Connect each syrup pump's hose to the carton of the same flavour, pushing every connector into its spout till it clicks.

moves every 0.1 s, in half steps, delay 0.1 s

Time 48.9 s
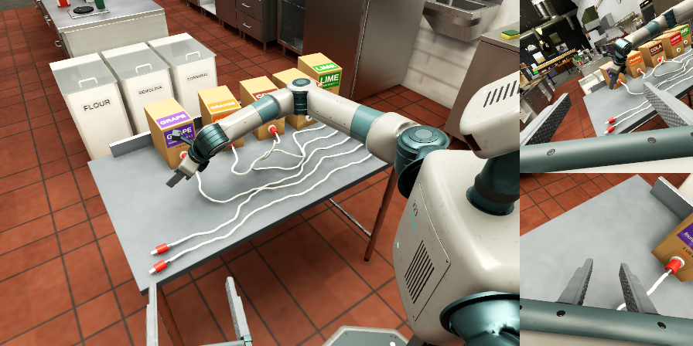C542 R425691458440577522526493596047e533636495 L466641334474507596593528523128e525708251

R499518391494450501500
R499526391494452501500e486512488
R501532391496452501500e481512485
R501534391496450501500
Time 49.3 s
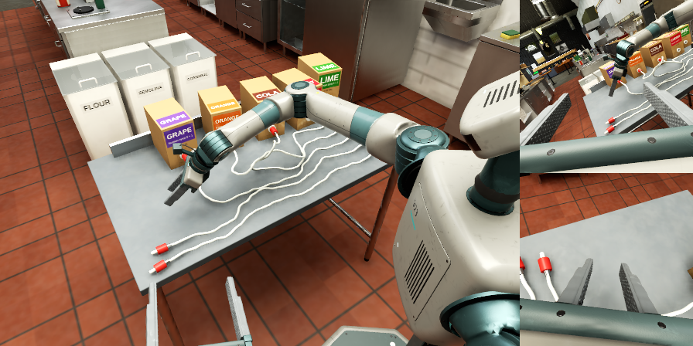C542 R424694439436577502497496600047e532638494 L466641334474507596593528523128e525708251

R503536392496450499500
R502536394494450499500
R503534402494454501500
R503530418496462501500
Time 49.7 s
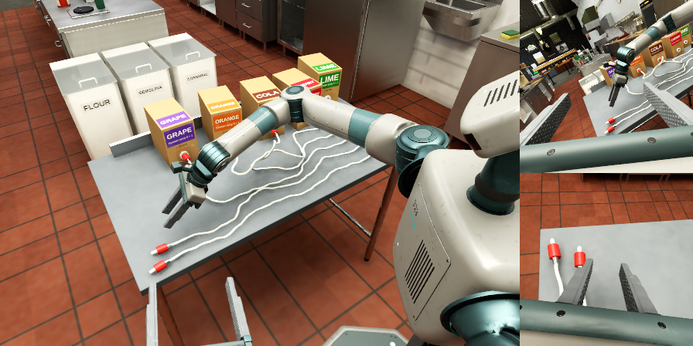C542 R424701419440577479465498594047e527641489 L466641334474507596593528523128e525708251

R505520441496474501500e479508481
R505508467498486500500
hold
R501498496
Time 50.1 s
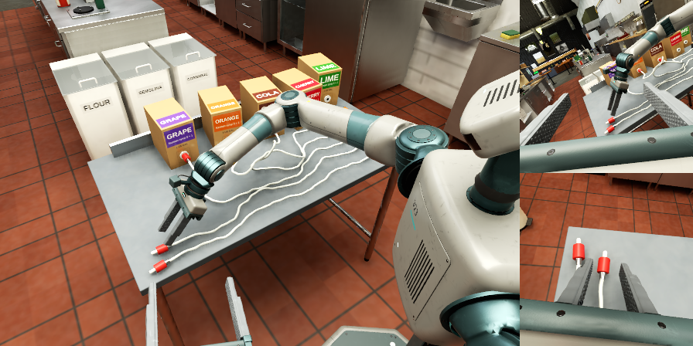C542 R425705410443576470452500588047e525642488 L466641334474507596593528523128e525708251

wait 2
R502498500
hold
R497510496
R491532493
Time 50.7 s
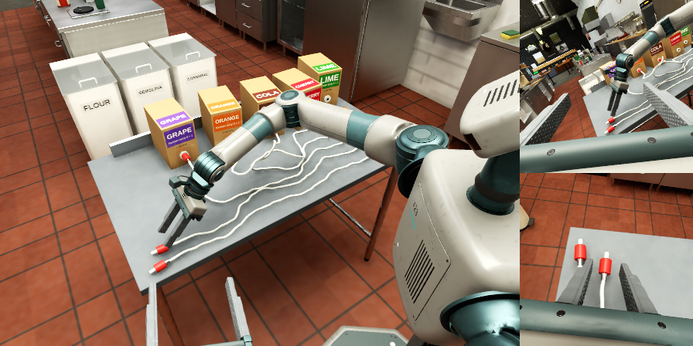C542 R424705409443576469452500588047e525642487 L466641334474507596593528523128e525708251

R484552488
R480560487
R484550490
R491528493
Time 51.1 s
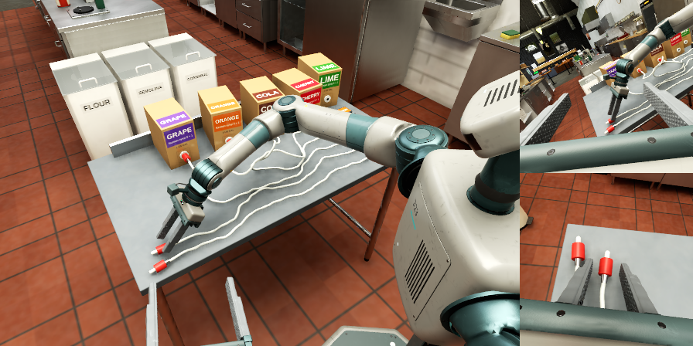C542 R422712408444576469452500588047e523646485 L466641334474507596593528523128e525708251

hold
hold
R502498500500500500460
R502498500500500500460
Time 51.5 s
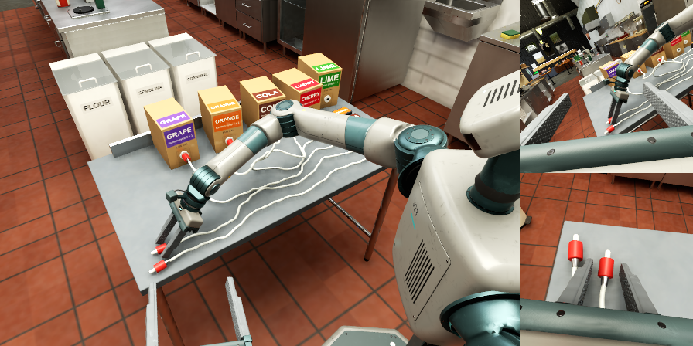C542 R421716407443576469452500588047e522649483 L466641334474507596593528523128e525708251

R502498500500500500473
hold
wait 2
R507468507
R515440518e509462519
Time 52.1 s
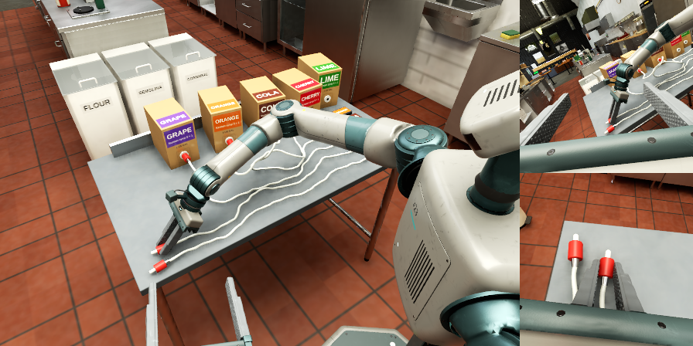C542 R421716407443576469452500588024e522649483 L466641334474507596593528523128e525708251

R531422544502508500500
R548424571506516499500
R561430594506524497500
R569434605508526497500
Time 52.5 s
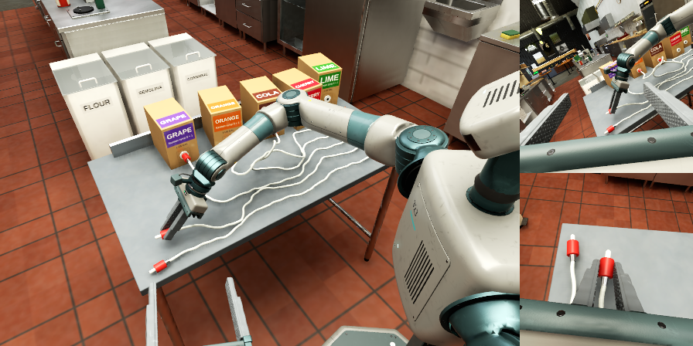C542 R426704416442577474457498590024e526642489 L466641334474507596593528523128e525708251

R572436610508526497500
R572436610508524497500e579458552
R572436610508524497500e583458550
R574436610508526497500e582460544
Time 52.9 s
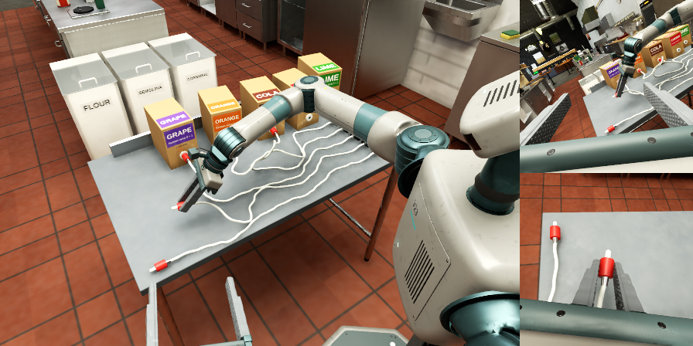C542 R437693434439578486471495596024e540636499 L466641334474507596593528523128e525708251

R574436610508526497500e583464540
R574436610508526497500
R574436610508526497500
R576438610508526497500
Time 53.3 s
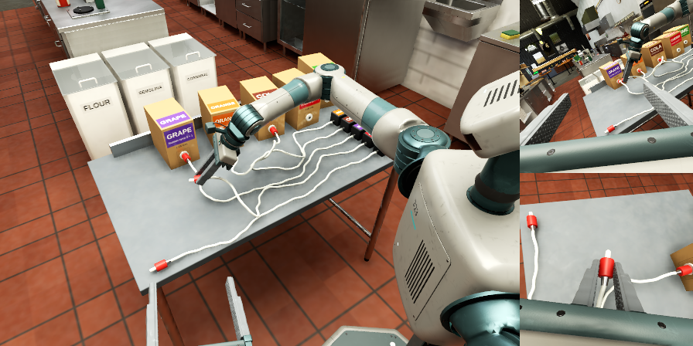C542 R450683454439579498486492599024e555629507 L466641334474507596593528523128e525708251

R578442611508526497500
R582446611508526497500
R584452612510528496500
R590460611510528496500
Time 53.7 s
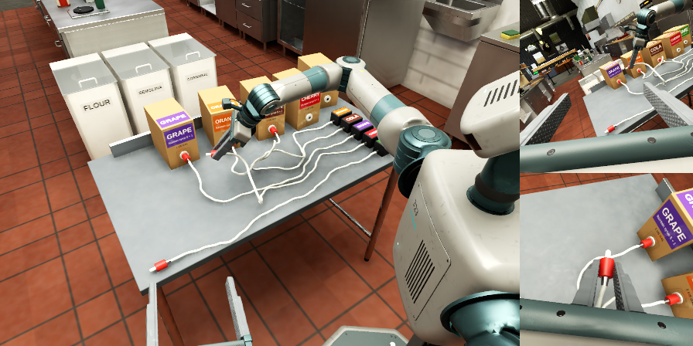C542 R463673473441580511501488599024e571626512 L466641334474507596593528523128e525708251

R592468611510528496500
R596476610510530496500
R600484608510530496500
R604494607510532496500
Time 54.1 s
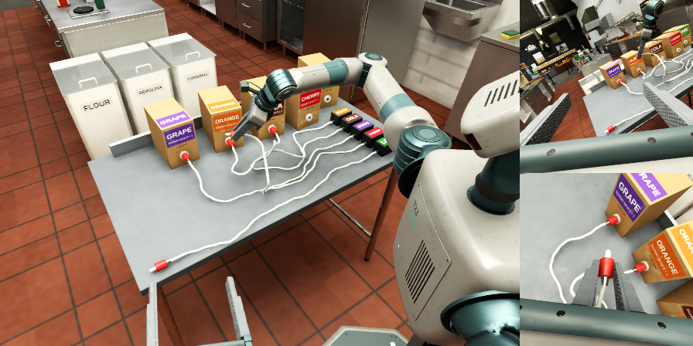C542 R478668492445580524518483597024e588624514 L466641334474507596593528523128e525708251

R607504603510532496500
R609514600510532496500e594500491
R610522596510530496500e593502487
R612532592510530496500e591502484
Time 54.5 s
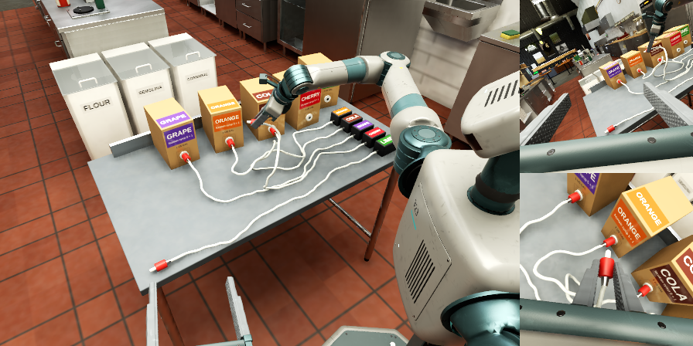C542 R496670510452579538535477591024e606623513 L466641334474507596593528523128e525708251

R611538588508530497500e590500482
R612546584508530497500e584498479
R612552580508530497500
R611558578510530496500
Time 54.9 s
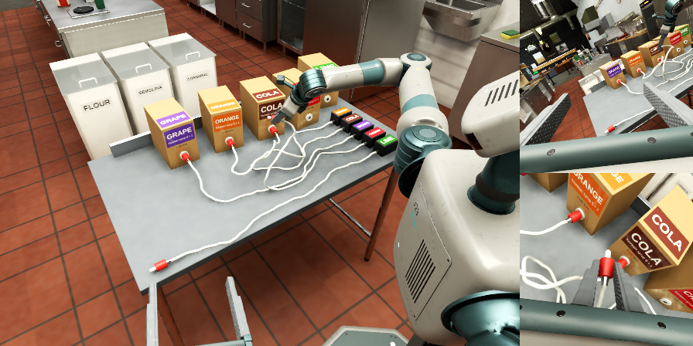C542 R514677526461578549550473582024e622624510 L466641334474507596593528523128e525708251

R611562574510528496500
R611562572510528496500
R612562571508528497500e557498477
R612562571508528497500e549500478
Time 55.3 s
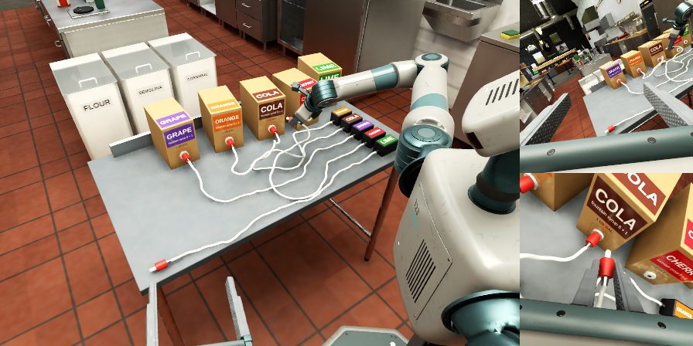C542 R533688539472576559563468571024e634622506 L466641334474507596593528523128e525708251

R612562571508528497500e543504479
R610562570508528497500
R599556565508528497500
R585548562508526499500
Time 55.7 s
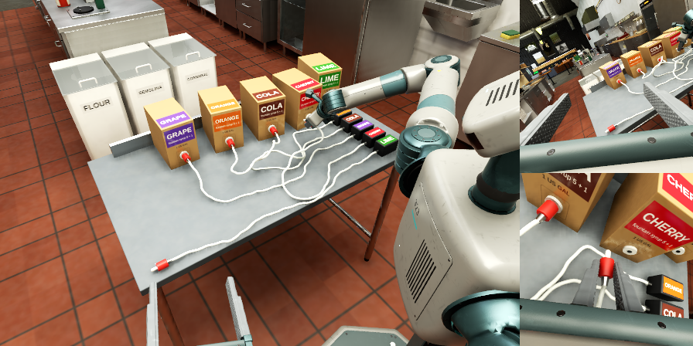C542 R551699552484574566573464558024e642622502 L466641334474507596593528523128e525708251

R552540559506518499500
R523530555
R504516538
R499506518
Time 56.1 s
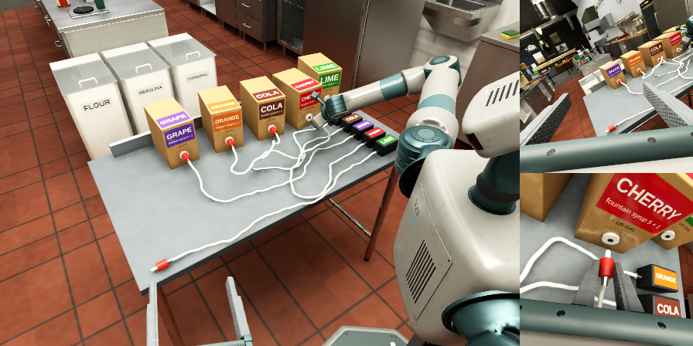C542 R560706562491572569578462549024e643623502 L466641334474507596593528523128e525708251

hold
hold
hold
hold
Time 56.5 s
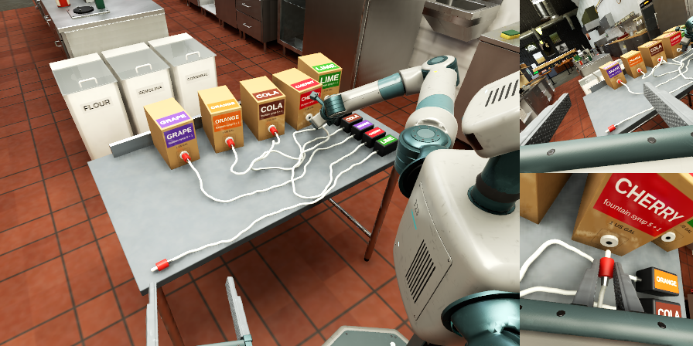C542 R559707564491572569578462549024e641623502 L466641334474507596593528523128e525708251

R492496513500502500500
R482496527
R475496536500502498500
R477496534498502500500
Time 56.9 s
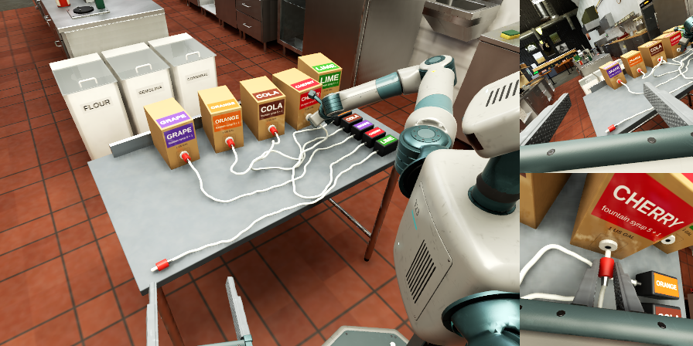C542 R557707567492572569579462549024e640623503 L466641334474507596593528523128e525708251

R484496525492500511500
R487496520484500527500e525512490
R490496516480500538500
R492496515479500544500
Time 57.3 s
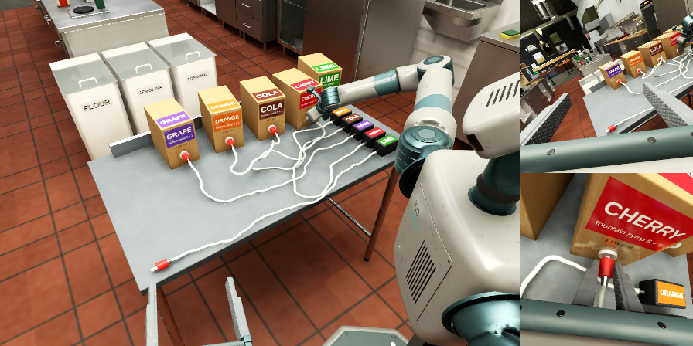C542 R555707570485577562582475551024e640624503 L466641334474507596593528523128e525708252

R492496515479500544500
R490496516479500544500
R490496516480502542500
R489496518484502539500
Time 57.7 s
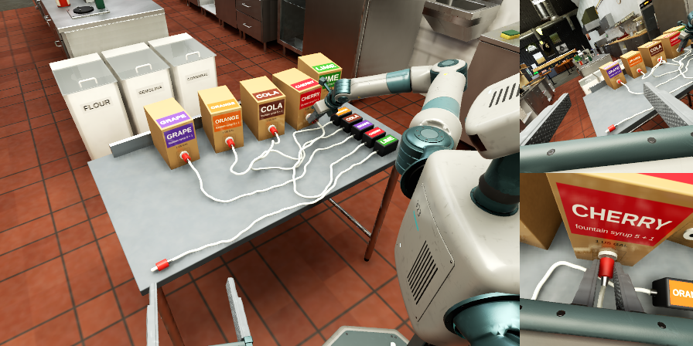C542 R555707570468580551585501553024e647625500 L466641334474507596593528523128e525708252

R491494518490502528500
hold
hold
hold
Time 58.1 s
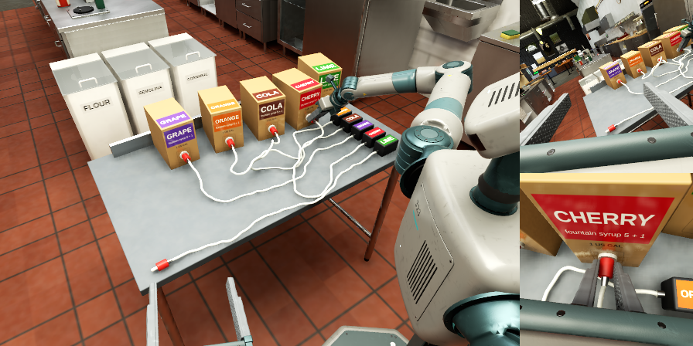C542 R554707571457578545584516552024e650625497 L466641334474507596593528523128e525708252

hold
R497496505
R502496498
R503496495
hold
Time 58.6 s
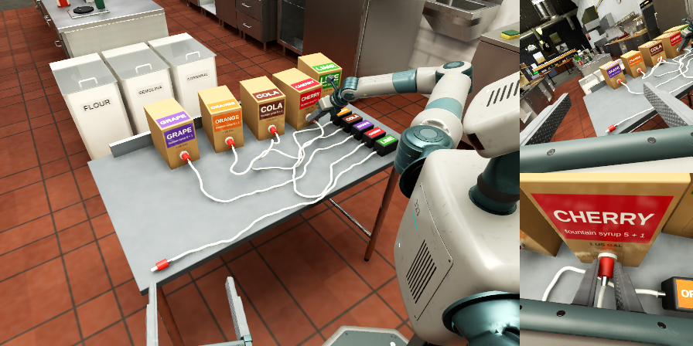C542 R554707571457578546584516552024e651625497 L466641334474507596593528523128e525708252

hold
hold
hold
hold
R501496496500500500513
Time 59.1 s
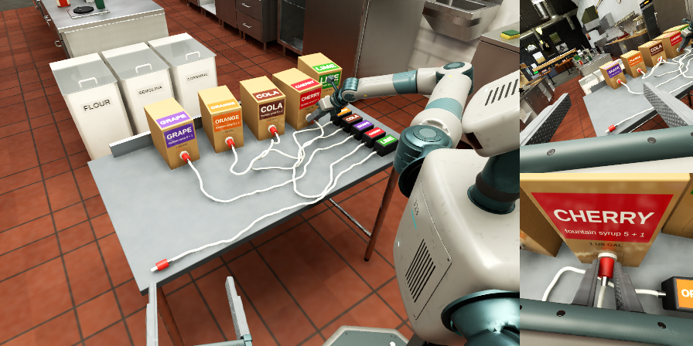C542 R554707571456577546584516552024e651626497 L466641334474507596593528523128e525708251

hold
hold
hold
R507482493500500502504
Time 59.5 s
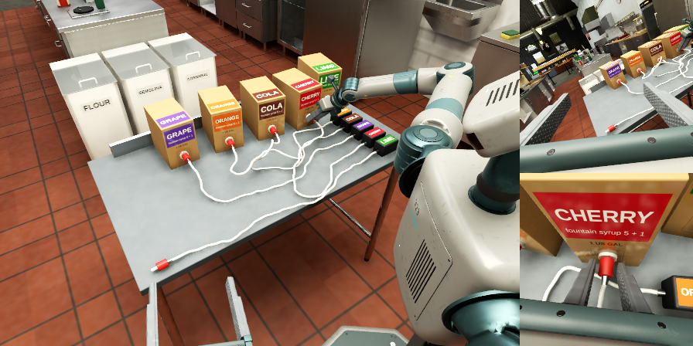C542 R555707570456577546584516552037e652626497 L466641334474507596593528523128e525708251

R515456479
R507438456502496500500e533486477
R481438428502488500500e525490482
R449450407502478500500
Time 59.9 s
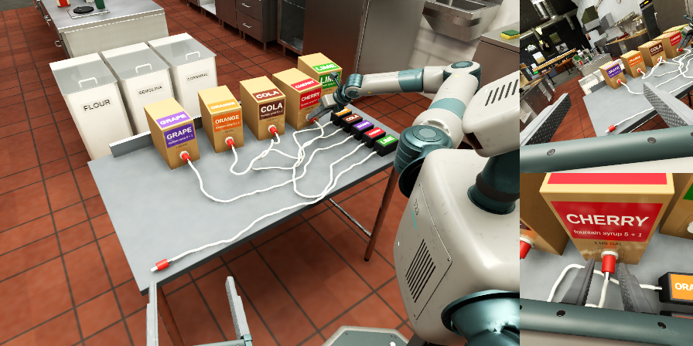C542 R556700566456577546583516553041e655624494 L466641334474507596593528523128e525708251

R425464394502472502500
R414472388504470501503
R411474384504468501500
R413472382504468501500
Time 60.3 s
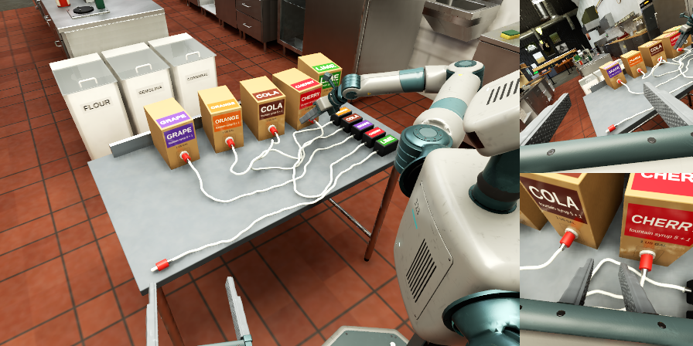C542 R541694546448576539573515567044e655623494 L466641334474507596593528523128e525708252

R413472382502468502500e469506521
R411472382502468502500
R411474382502470502500
R411476382504470501503
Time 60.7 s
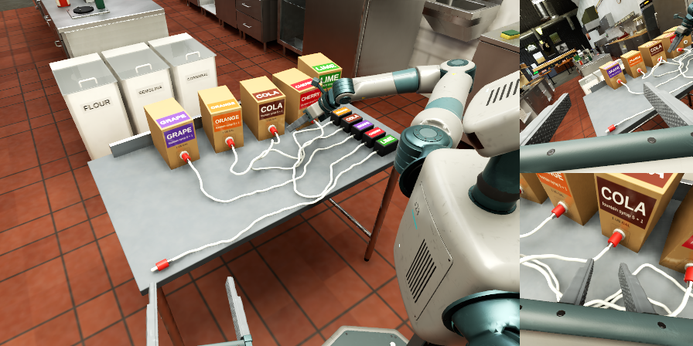C542 R528690529442575532561514578044e651623497 L466641334474507596593528523128e525708252

R411476382504468501500
R413480382502468502500
R413482382502468502500
R413486382502468502500
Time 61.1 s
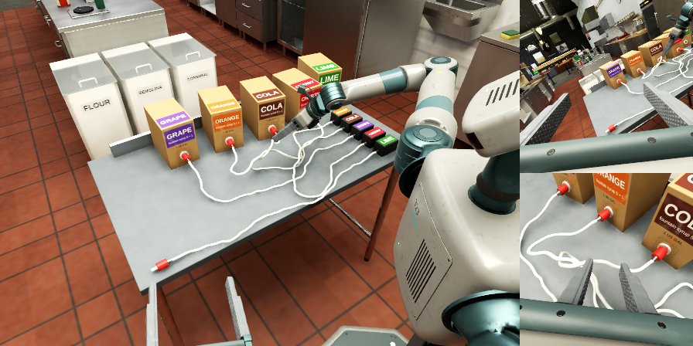C542 R513686509437574522546512588047e640624503 L466641334474507596593528523128e525708252

R412490380504468501500e401510540
R412494380504468501500e392510535
R412496380504468501500e383510531
R412498380502470502500
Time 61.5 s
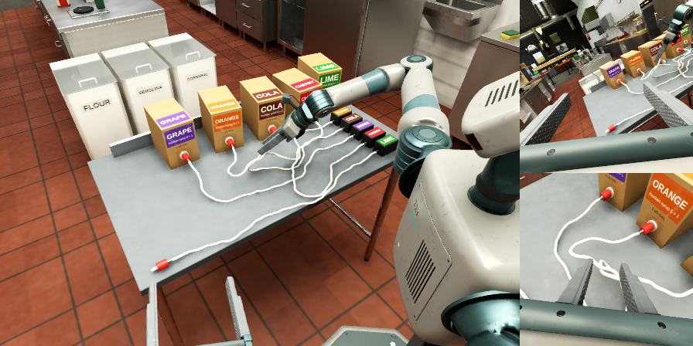C542 R497685489433573512528510595047e624625509 L466641334474507596593528523128e525708251

R412502380502468502500
R414506380504468501500
R415510382505468503500
R415514382505470503500
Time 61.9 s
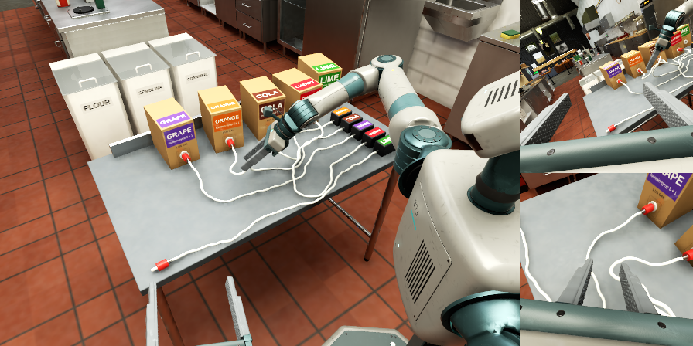C542 R482686469431573501510508599047e602626513 L466641334474507596593528523128e525708251

R415516382502470502500e358506496
R417518382502470502500
R417522382504470501500
R419526381504468501500
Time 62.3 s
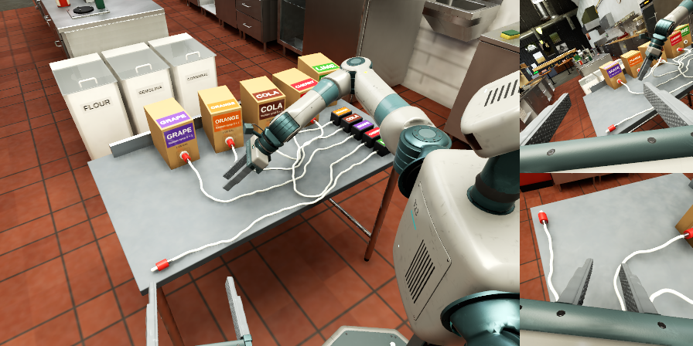C542 R467689450432572490493506600047e579627513 L466641334474507596593528523128e525708251

R417528384504468501500e365514463
R417528385502470502500e370514456
R419528385504470501500e370512448
R419530383504470501500e373512441
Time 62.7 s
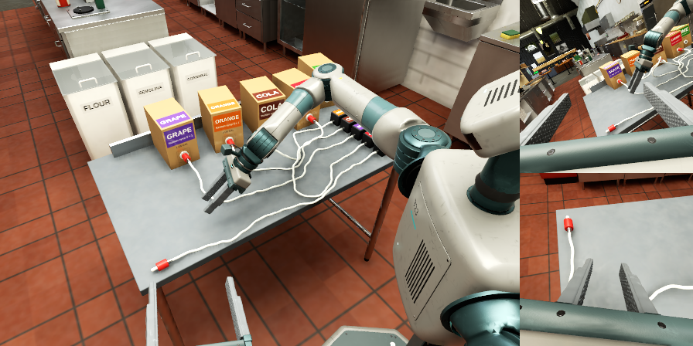C542 R453695430434572480475504597047e555630507 L466641334474507596593528523128e525708251

R419530383505470503500e381512438
R419530385503470504500e386512431
R421528387502470502500
R427526396502472502500
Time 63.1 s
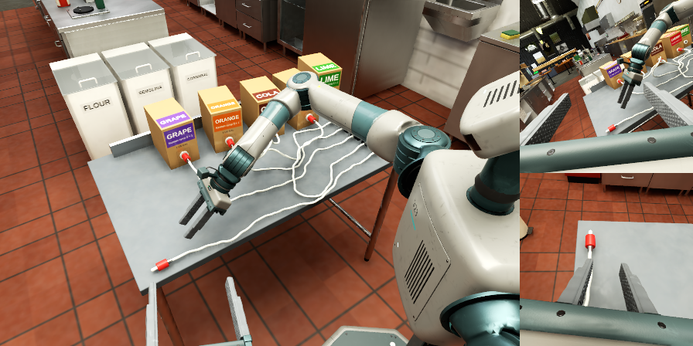C542 R439700410438572470458502591047e535632496 L466641334474507596593528523128e525708251

R440522412502478502500
R458514438502484502500
R479506467
hold
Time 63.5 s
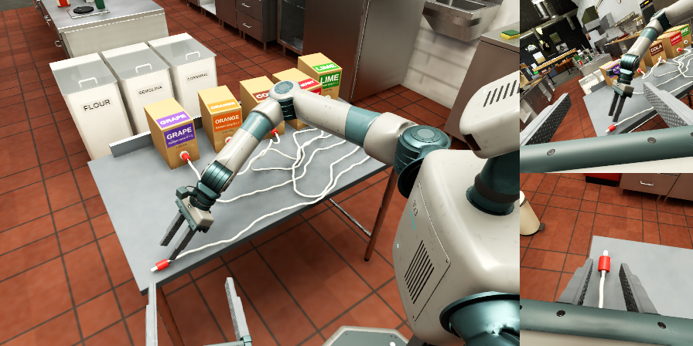C542 R428704396442573463446500584047e521633485 L466641334474507596593528523128e525708251

R500498498
hold
hold
R493522495e488508488
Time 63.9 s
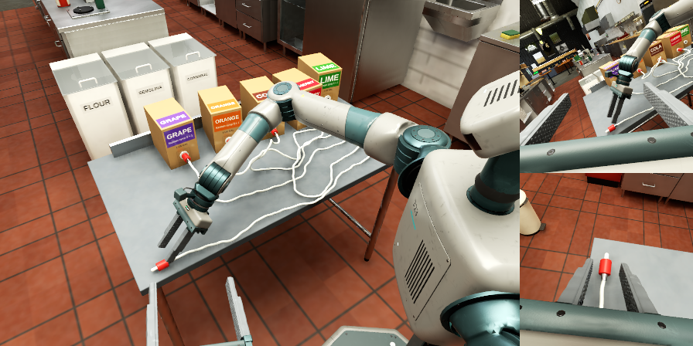C542 R428704395442573463446500584047e519633484 L466641334474507596593528523128e525708251

R484544490e483522480
R480562487e478534473
R479560485e477536471
R486542490
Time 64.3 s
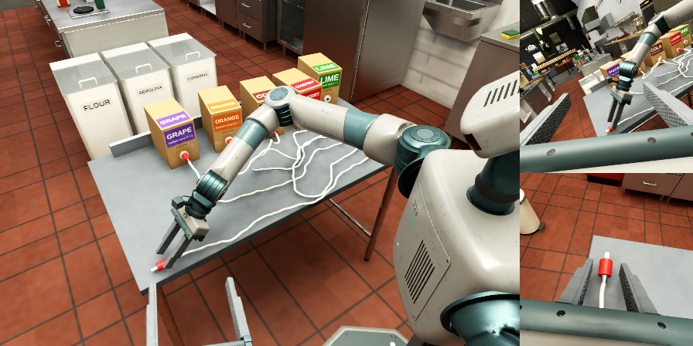C542 R425712394442573463446500584047e517636481 L466641334474507596593528523128e525708251

hold
hold
R502498500500500502460
R502498500500500500460
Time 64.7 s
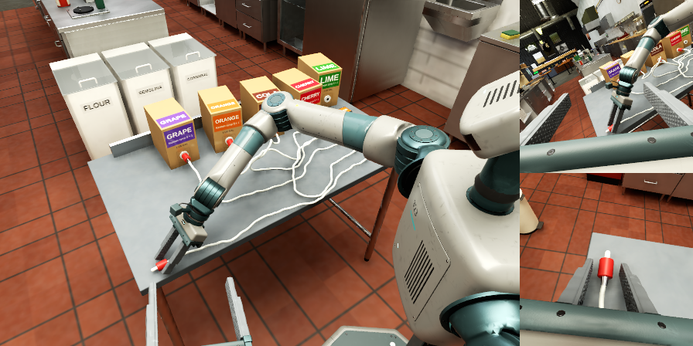C542 R424716393442573463446500584047e515639479 L466641334474507596593528523128e525708251

R502498500500500500460
R502498500500500500490
R502498500500500500490
R502498500500500500490
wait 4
R510462515500504500500
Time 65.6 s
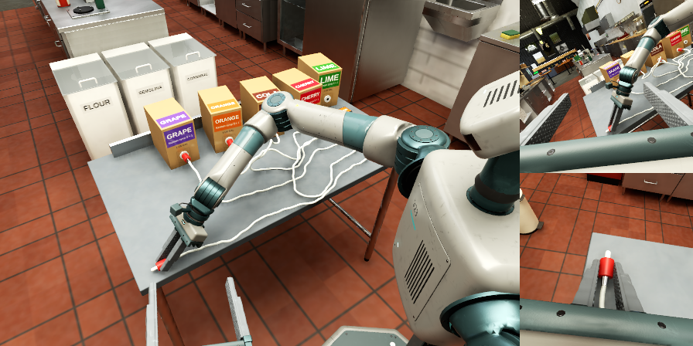C542 R424716393442573463446500584024e515639479 L466641334474507596593528523128e525708251

R522430535500508500500
R537416567500516500500e549456553
R551430591502522498500e565464563
R560442610502528498500e577472567
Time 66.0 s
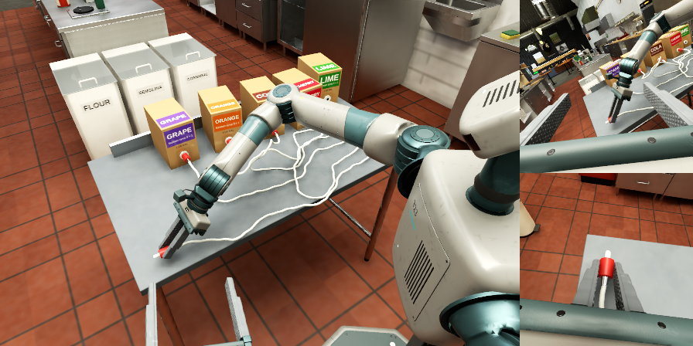C542 R427706400440573466451500587024e519635484 L466641334474507596593528523128e525708251

R563448616502530498500e583474566
R563450620502530498500e587472561
R565450617500530498500e593470560
R565448619500530498500
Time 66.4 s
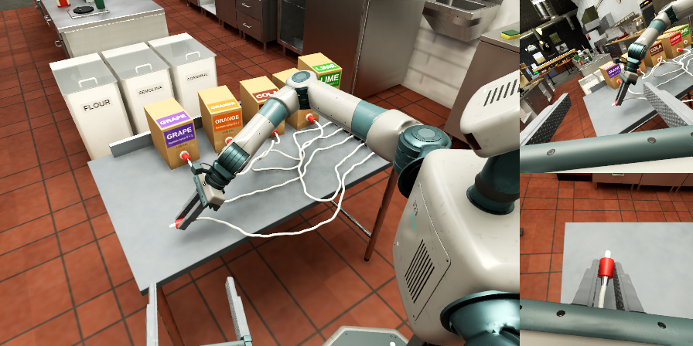C542 R437697420436573478467500594024e534630496 L466641334474507596593528523128e525708251

R565448619502530498500
R563448620501530496500
R565450619501530496500
R567452619502528498500e603484534
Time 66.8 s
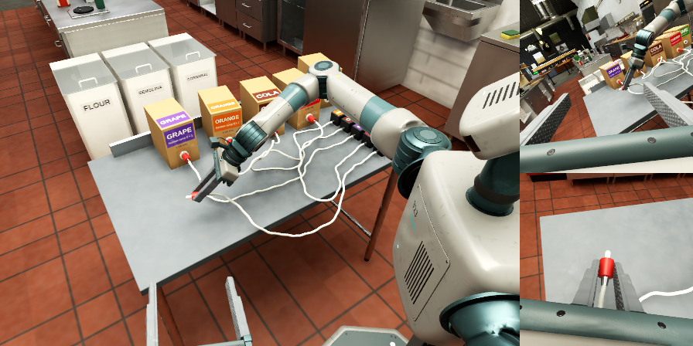C542 R448689441434574489484500599024e551627505 L466641334474507596593528523128e524708251

R571454616502528498500e602484529
R573456616502528498500e603486524
R577460615502530498500
R579462615502530498500
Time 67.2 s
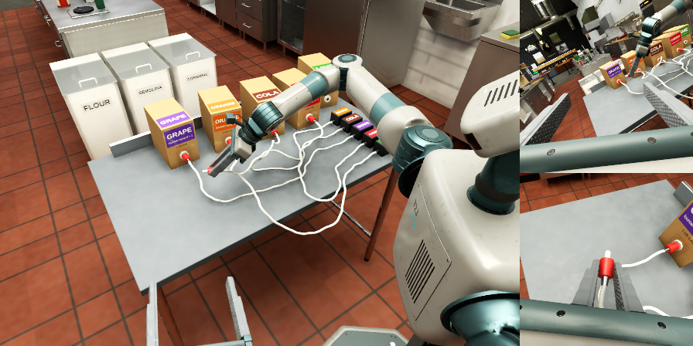C542 R460681461434575501501500600024e570624511 L466641334474507596593528523128e525708251

R583466615502530498500
R585468614502528498500
R588472612501528496500
R590476609502528498500
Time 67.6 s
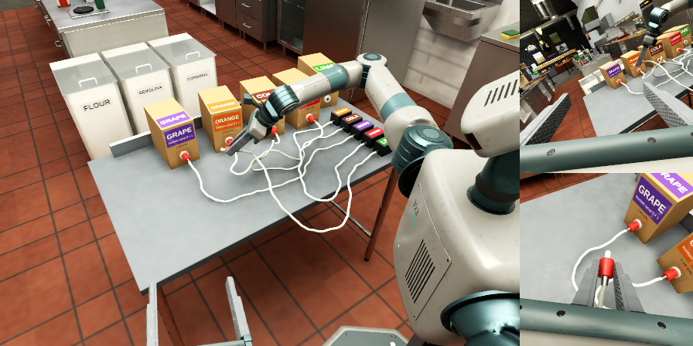C542 R473676481435575512518499598024e589624514 L466641334474507596593528523128e525708251

R594480609502528498500
R596484608502528498500e603514486
R600486606502528498500e603516484
R601490603502526498500e598520479
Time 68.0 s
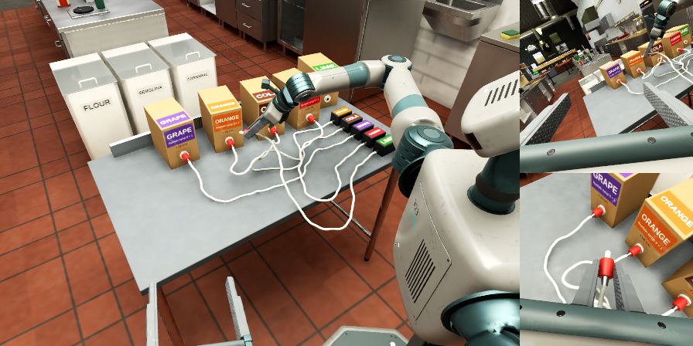C542 R489673500439576523534498594024e608626513 L466641334474507596593528523128e525708251

R603494601502526498500e593518475
R605498599500526498500e591518472
R606500597500526498500e592514469
R610504596502524498500e588514466 Le500500500
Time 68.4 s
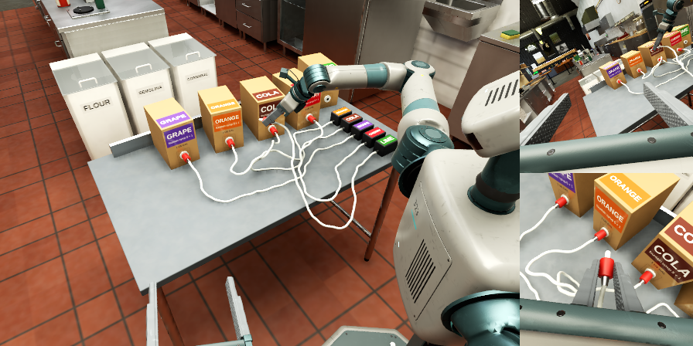C542 R506672518444577532548498588024e625629509 L466641334474507596593528523128e525708251

R612506594502524498500e583512463
R612506592502524498500e579512461
R612510592502524498500e573508462
R612510592502524498500e569512461
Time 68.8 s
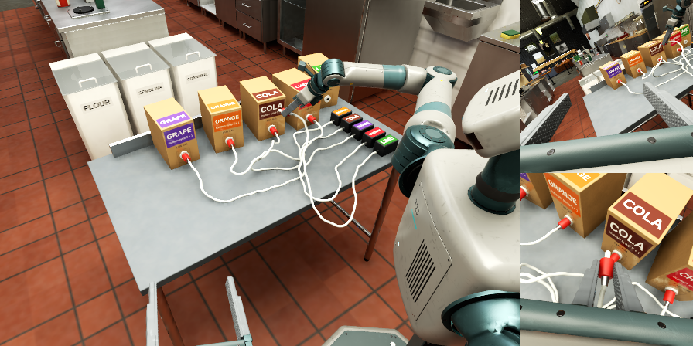C542 R525674535450577540560497580024e641632502 L466641334474507596593528523128e525708251

R612510592502524498500
R613508589502524498500
R615510589502524498500
R613510589502524498500e544504469
